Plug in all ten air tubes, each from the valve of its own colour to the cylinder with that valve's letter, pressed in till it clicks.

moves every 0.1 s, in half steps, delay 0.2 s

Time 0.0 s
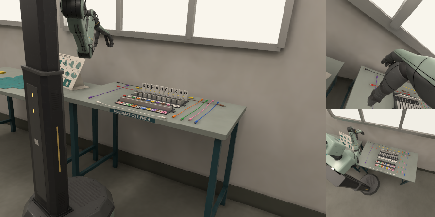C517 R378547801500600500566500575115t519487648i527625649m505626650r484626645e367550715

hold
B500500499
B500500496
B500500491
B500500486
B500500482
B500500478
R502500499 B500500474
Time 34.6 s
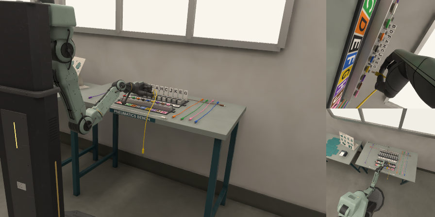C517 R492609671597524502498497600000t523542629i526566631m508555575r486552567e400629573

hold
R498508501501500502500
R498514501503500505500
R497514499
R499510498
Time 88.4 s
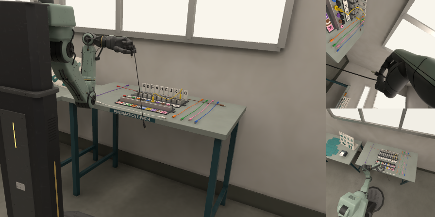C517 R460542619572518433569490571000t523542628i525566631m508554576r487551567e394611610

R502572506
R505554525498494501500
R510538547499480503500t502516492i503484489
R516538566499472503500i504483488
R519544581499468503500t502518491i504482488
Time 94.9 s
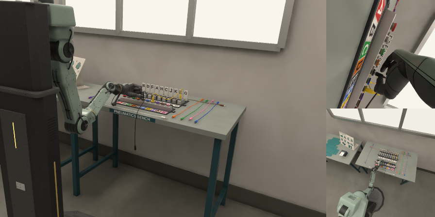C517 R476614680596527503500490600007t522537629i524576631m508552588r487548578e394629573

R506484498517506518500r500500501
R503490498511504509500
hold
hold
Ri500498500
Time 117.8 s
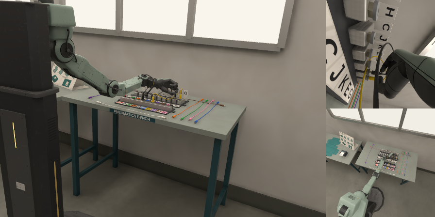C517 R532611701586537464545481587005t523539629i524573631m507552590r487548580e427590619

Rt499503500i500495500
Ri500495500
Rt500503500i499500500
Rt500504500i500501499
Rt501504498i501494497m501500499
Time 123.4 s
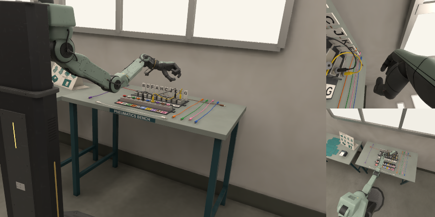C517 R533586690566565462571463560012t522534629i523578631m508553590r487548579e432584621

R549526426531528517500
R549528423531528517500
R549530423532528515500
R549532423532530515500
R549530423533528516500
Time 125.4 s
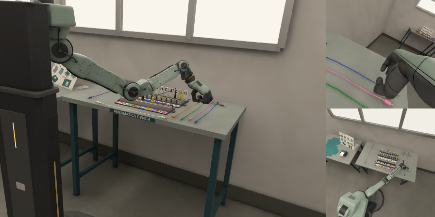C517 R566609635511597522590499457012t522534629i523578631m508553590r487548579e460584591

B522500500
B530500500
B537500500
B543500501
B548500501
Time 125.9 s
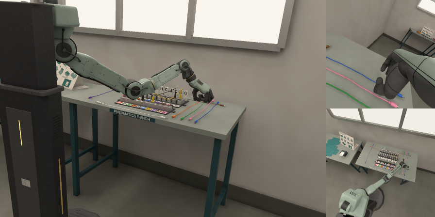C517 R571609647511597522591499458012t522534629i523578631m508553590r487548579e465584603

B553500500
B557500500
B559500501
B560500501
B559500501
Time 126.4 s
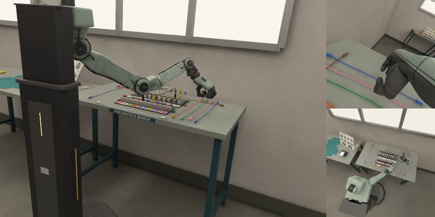C517 R580609672511597522591499458012t522534629i523578631m508553590r487548579e475584632

B558500500
B555500500
B551500500
B545500501
B539500501
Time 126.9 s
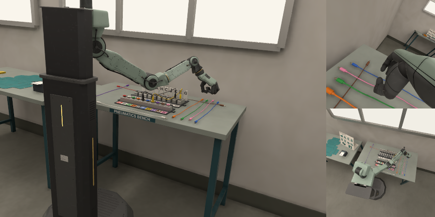C517 R591609703511597521591499458012t522534629i523578631m508553590r487548579e486584661

B532500500
B525500500
R499498498 B516500500
B508500500
hold
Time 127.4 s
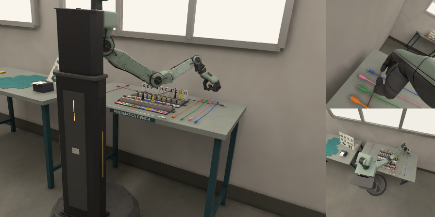C517 R597609721511597521591499458012t522534629i523578631m508553590r487548579e492584677

hold
hold
hold
R500508500
R500514500
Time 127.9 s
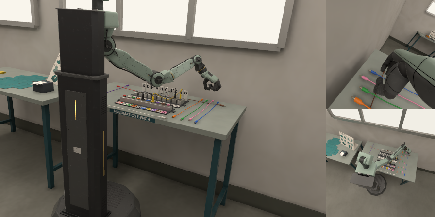C517 R597609721511597522591499458012t522534629i523578631m508553590r487548579e492584677

R502522499
R502530499
R502536499501502502500
R502538499
R501538497
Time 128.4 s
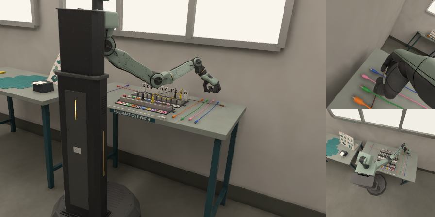C517 R597615721510597522591500458012t522534629i523578631m508553590r487548579e491586677

R501534497
R499522498
R499514498
R500508500
R500504500
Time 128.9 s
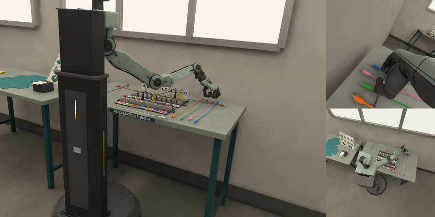C517 R598624721510597522590500457012t522534629i523578631m508553590r487548579e490588676

R500502500
hold
hold
hold
R489494512502500503500t500497500i500503500
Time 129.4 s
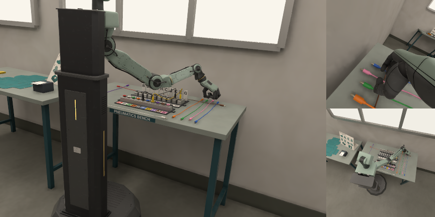C517 R598625721510597522590500457012t522534629i523578631m508553590r487548579e490588676

R480490523503502508500t500493500i499507500
R477490527504502509500t500490502i499510500
R477490527505502511500t499489504i498510503
R479490526505502511500t495489509i497510508
R478490525505502511500t496490513i498507512
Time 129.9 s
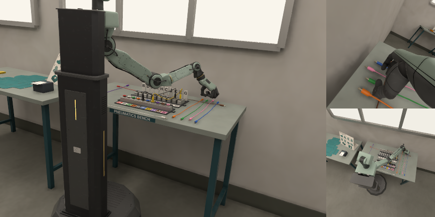C517 R592622727503597526589509456030t522522632i522590633m508553590r487548579e490586678

R476492526505502511500t499492514i499505513
R479490526504502509500t501497506i500501502
R487494516t498500500i499502501
R496498505501500502500t500499502i500504504
hold
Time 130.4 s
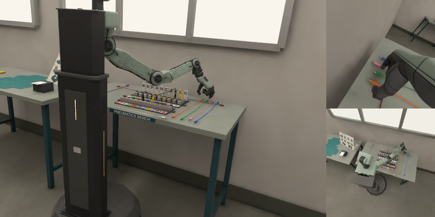C517 R587621733497596529588517455041t519514645i520596644m508553590r487548579e490582681

Ri500502503
Rt501499501
R499502498i500500499
R499512498
R500524500t500500499
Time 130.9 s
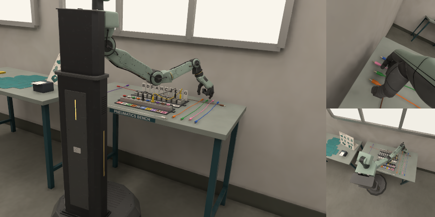C517 R587621733496596529588517455046t520512648i519601649m508553590r487548579e490582681

R500526500
R498520501
R494510502
R489502505
R487500506
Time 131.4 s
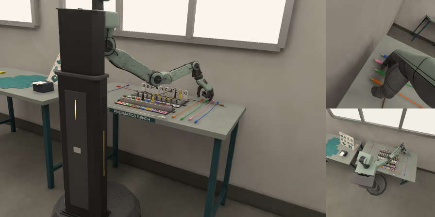C517 R587626733496596529588517455046t520512647i520601648m508553590r487548579e489584681

R487500506
R488500508
R487500509
R486500507
R489498505
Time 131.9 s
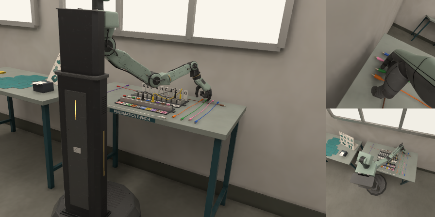C517 R583626735496596529588517455046t520512647i520601648m508553590r487548579e487587682

R496488501
R502476499t500500499i500498497
R506468498t500504494i500494491
R507468496t501508486i502492486
R514484488498500497500t502510483i502491486
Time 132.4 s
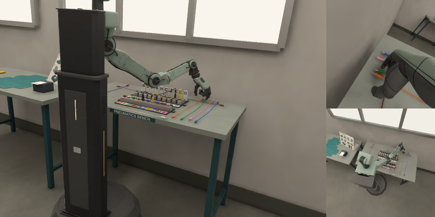C517 R582622736496596529588517455043t520513645i520597644m508553590r487548579e487586682

R524502479496500493500t502510488i502491491
R529510475497500492500t501510494i501491496
R528510476497500492500t500510498i501494499
R528510476496500491500t500507500i501495500
R528508476496500491500t500504500i500495500
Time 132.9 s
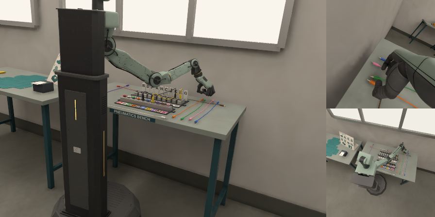C517 R590621730502597526589510455018t522531628i523582630m508553590r487548579e489585680

R526508475494500492500t500499500i500496500
R528510476494500492500t501500500
R528510476496500491500t500502500
R526508478497500492500t501503498i501495498m500500499r500500499
R516506484t499500500i500499500m501500500r500500501
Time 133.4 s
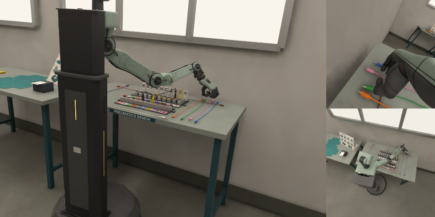C517 R597624723509597522589502455013t523533629i523578630m508553590r487548579e490586678

Rt500502499i500498499m500500499r500500501
Rt500500501i500502501m500500501
Ri500502501
hold
hold
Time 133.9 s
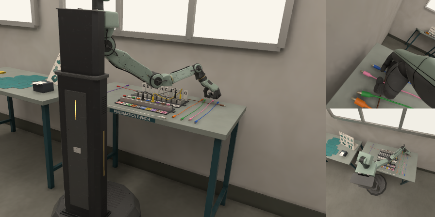C517 R599625721511597521589500454011t523535629i524578631m508552590r487548580e491586677

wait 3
R506508515
R512516533499502498500
R514518539
R513520537i500499500
R510522525
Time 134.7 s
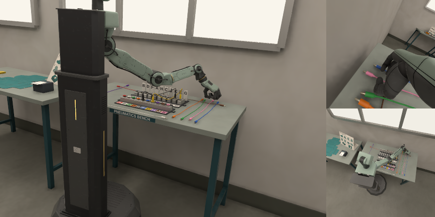C517 R601628727511597521589500454011t523535629i524578631m508552590r487548580e493579681

R505522514
R502518506
R501510502502502499500
R496508501
R492506503
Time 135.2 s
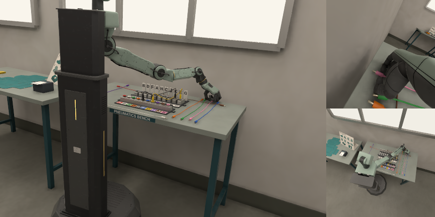C517 R603633731512597521588499453011t523535629i524577631m508552590r487548580e495573683

R493502504t499501500
hold
R497502499
hold
hold
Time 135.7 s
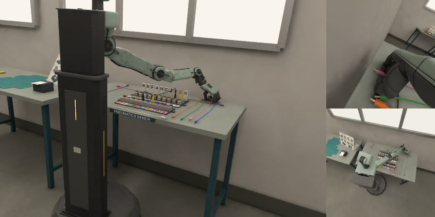C517 R602633732512597521588499453010t522536628i524577631m508552590r487548580e494575683

R500502500t499500501
hold
Ri500498500
Rt500504500i500495500
hold
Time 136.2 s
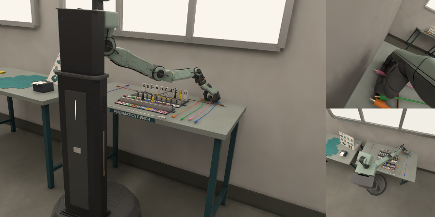C517 R601633732512597521588499453009t522536629i524577631m508552590r487548580e494575683

Ri500495500
Ri501495500
Ri501495500
Rt500502500i501495500
Rt500501499i500498498m500500499
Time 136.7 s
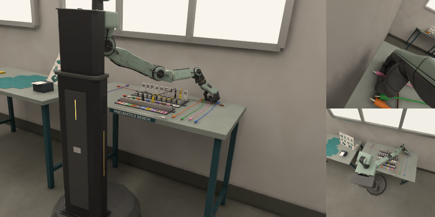C517 R601633732512597521588499453002t522540628i525569631m508552590r487548580e494575683

Rt501508496i501492495m500500497r500500497
Rt502514493i503487492m500499496r500500496
R500500500t502516492i503485491m500500496
R500494500t502517492i502484491m500500496r500500496
R500486500t501513494i499488494m500500496
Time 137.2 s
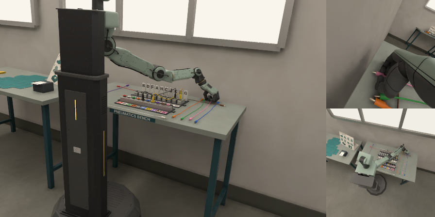C517 R602633732512597521588499453000t523542627i527567629m508552587r487548577e494575683

R500476500t501509497i499492497m500500496r500500497
R499468498t502507497i501494497m500500496r500501497
R497460492500498500500m500500496r500501497
R493456486500494500500m500500496r500501497
R492454481499488498500t501508496i501492496r500501497
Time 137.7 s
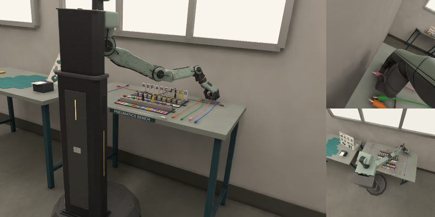C517 R601627731512597521588499453000t522542628i525567631m508552580r487549572e493577683

R493454478496478498500t502510496i502491495m500501498
R495454482495470496500t501512495i502489494r500501498
R497454485494464495500t502513494i503487493m500501499r500502499
R499452484491460494500t502515492i503486491m500501499
R499446481492460491500t503516491i502484490
